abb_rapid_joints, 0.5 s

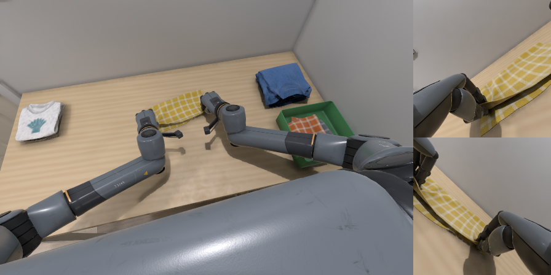R joints 16 46 -59 95 -26 -35 85, 564 -136 18, 34 7 -94, 92 20 35, 0, tips 15 44 123, 24 51 125, 6 51 126, -13 47 121. L joints 25 36 -71 95 -25 -68 98, 546 87 20, 33 6 -94, -93 -14 -34, 0, tips 14 -39 124, 24 -50 125, 6 -50 125, -13 -47 121. Torso joints 712. Base. Camera 111 -17 667, 44 -12 -89, -26 -96 0
T_ROB_R: MoveAbsJ [16.5,46.3,-59.4,95.2,-26.1,-34.6,84.8], vmax, fine, tool0;
T_ROB_R: g_MoveTo 0.0;
T_ROB_R: Set_thumb [14.6,44.2,123.4];
T_ROB_R: Set_index [23.8,50.7,125.0];
T_ROB_R: Set_middle [5.6,51.2,126.2];
T_ROB_R: Set_ring [-12.6,47.3,120.8];
T_ROB_L: MoveAbsJ [24.6,35.8,-71.2,95.0,-24.9,-67.6,98.4], vmax, fine, tool0;
T_ROB_L: g_MoveTo 0.0;
T_ROB_L: Set_thumb [14.5,-38.7,123.6];
T_ROB_L: Set_index [23.7,-49.8,124.7];
T_ROB_L: Set_middle [5.6,-49.6,125.2];
T_ROB_L: Set_ring [-12.6,-47.3,121.2];
Set_torso [711.8];
Set_base [0.0,0.0,0.0];

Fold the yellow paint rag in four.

T_ROB_R: MoveAbsJ [12.5,48.1,-58.4,98.8,-28.8,-35.2,85.6], vmax, fine, tool0;
T_ROB_R: g_MoveTo 0.1;
T_ROB_R: Set_thumb [20.8,72.0,110.1];
T_ROB_R: Set_index [22.0,33.6,117.6];
T_ROB_R: Set_middle [5.6,39.7,119.9];
T_ROB_R: Set_ring [-12.7,47.3,120.8];
T_ROB_L: MoveAbsJ [22.1,36.1,-72.0,98.0,-27.2,-69.9,98.7], vmax, fine, tool0;
T_ROB_L: Set_thumb [20.2,-67.4,110.4];
T_ROB_L: Set_index [22.3,-32.7,116.7];
T_ROB_L: Set_middle [5.6,-39.5,119.8];
T_ROB_L: Set_ring [-13.1,-47.2,121.2];
